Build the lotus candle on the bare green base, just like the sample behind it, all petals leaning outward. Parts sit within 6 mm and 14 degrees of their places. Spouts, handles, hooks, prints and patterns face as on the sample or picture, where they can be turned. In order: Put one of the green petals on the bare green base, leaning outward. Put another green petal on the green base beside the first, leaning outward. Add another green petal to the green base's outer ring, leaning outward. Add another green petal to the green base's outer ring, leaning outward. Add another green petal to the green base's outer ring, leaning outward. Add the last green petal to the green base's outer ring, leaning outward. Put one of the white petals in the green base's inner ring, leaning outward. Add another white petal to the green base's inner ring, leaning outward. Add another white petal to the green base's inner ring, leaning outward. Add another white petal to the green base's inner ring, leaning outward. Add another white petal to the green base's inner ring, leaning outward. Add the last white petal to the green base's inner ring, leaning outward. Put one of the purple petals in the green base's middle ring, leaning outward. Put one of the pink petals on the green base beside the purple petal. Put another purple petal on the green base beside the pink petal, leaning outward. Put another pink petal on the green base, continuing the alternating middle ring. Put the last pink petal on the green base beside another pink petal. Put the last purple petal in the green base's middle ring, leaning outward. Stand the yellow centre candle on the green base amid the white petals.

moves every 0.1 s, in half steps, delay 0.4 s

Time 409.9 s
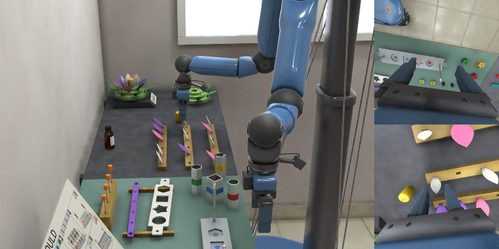C524 R491709748495600500503500400038e573645741 L540674511500600500502500400094e565631585

R500500500500498500497
R501500502500500500496
R500498500500500500500
hold
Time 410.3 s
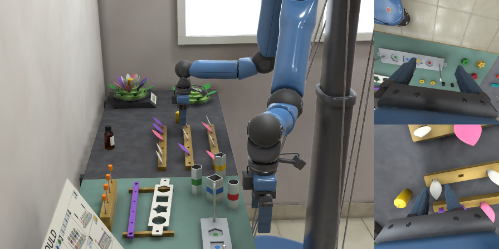C524 R491713748495600500503500400038e573645741 L540674511500600500502500400094e565631585

R500500500
R501500502500500500497
hold
R500500500500500500497
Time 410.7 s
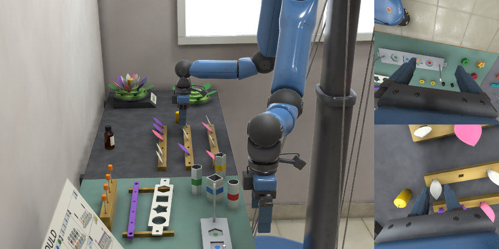C524 R491713748495600500503500400034e573645741 L540674511500600500502500400094e565631585

hold
hold
R500500500500500500497
hold
